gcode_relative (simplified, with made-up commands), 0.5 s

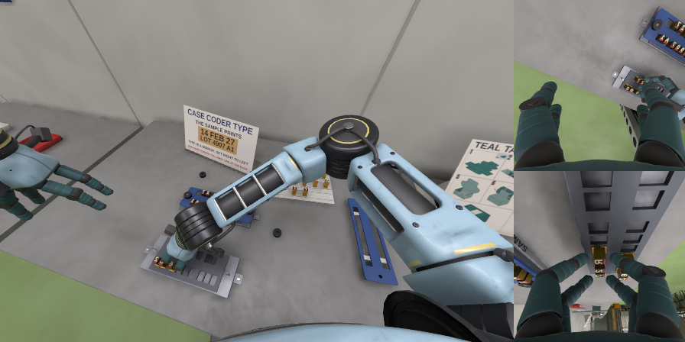R 326 168 49, 19 45 -87, -90 43 2, 27, tips 19 -22 131, 19 22 130, -19 18 131, -19 -18 131. L 382 341 235, 0 0 -100, 0 -100 0, 112, tips 19 66 131, 19 -66 131, -19 -66 131, -19 66 131. Base. Camera 131 -11 539, 66 -11 -74, -17 -99 0

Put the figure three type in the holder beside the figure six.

T1 G91 G1 X-0.3 Y-0.2 Z6.8 A0.0 B0.0 C0.0 S23.8
T1 M100 (index) 0.0 -1.4 0.0
